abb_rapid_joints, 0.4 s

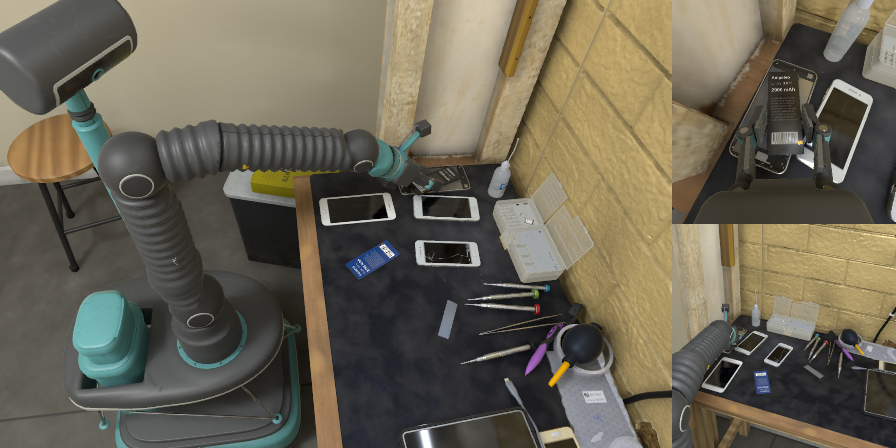R joints -12 -6 114 13 23 158, 595 131 25, 73 24 -64, 37 -92 8, 45. Torso joints 126. Camera 301 -589 790, 8 62 -78, 99 -12 0
MoveAbsJ [-11.6,-6.3,113.9,12.9,22.9,158.0], vmax, fine, tool0;
g_MoveTo 44.9;
Set_torso [125.9];

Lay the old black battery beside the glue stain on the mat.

MoveAbsJ [-8.7,-9.1,111.7,13.7,29.8,154.9], vmax, fine, tool0;
g_MoveTo 35.5;
